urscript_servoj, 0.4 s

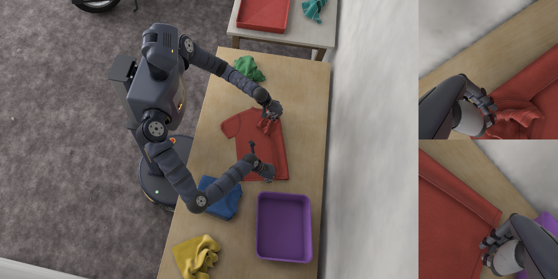R joints 60 41 -83 98 40 -59 54, 556 -149 820, -10 -2 -99, 97 22 -10, 3, tips 11 38 123, 23 56 127, 2 57 127, -12 57 122, -28 59 110. L joints 30 24 -38 101 14 -90 50, 554 164 845, -10 -2 -99, -97 -21 10, 2, tips 14 -37 123, 23 -53 126, 4 -55 125, -12 -55 122, -28 -58 110. Torso joints 717. Base. Camera 453 -776 2382, -12 44 -89, 98 21 -2
servoj([1.0390, 0.7183, -1.4483, 1.7021, 0.7051, -1.0343, 0.9359]) # right
rq_move(246) # right
set_thumb([0.011, 0.038, 0.123]) # right
set_index([0.023, 0.056, 0.127]) # right
set_middle([0.002, 0.057, 0.127]) # right
set_ring([-0.012, 0.057, 0.122]) # right
set_little([-0.028, 0.059, 0.110]) # right
servoj([0.5305, 0.4242, -0.6593, 1.7673, 0.2452, -1.5700, 0.8715]) # left
rq_move(251) # left
set_thumb([0.014, -0.037, 0.123]) # left
set_index([0.023, -0.053, 0.126]) # left
set_middle([0.004, -0.055, 0.125]) # left
set_ring([-0.012, -0.055, 0.122]) # left
set_little([-0.028, -0.058, 0.110]) # left
set_torso([0.717])
set_base([0.000, 0.000, 0.0000])

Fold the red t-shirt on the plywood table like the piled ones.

servoj([1.0064, 0.7932, -1.4395, 1.8376, 0.6035, -1.0367, 1.0170]) # right
rq_move(169) # right
set_thumb([0.012, 0.023, 0.124]) # right
set_index([0.022, 0.072, 0.127]) # right
set_middle([0.003, 0.070, 0.126]) # right
set_ring([-0.012, 0.070, 0.122]) # right
set_little([-0.027, 0.071, 0.109]) # right
servoj([0.4487, 0.4715, -0.6938, 1.9885, 0.1587, -1.6599, 0.9744]) # left
rq_move(172) # left
set_thumb([0.014, -0.023, 0.124]) # left
set_index([0.022, -0.070, 0.126]) # left
set_middle([0.004, -0.069, 0.125]) # left
set_ring([-0.012, -0.069, 0.122]) # left
set_little([-0.028, -0.072, 0.110]) # left
set_base([0.000, 0.000, 0.0004])
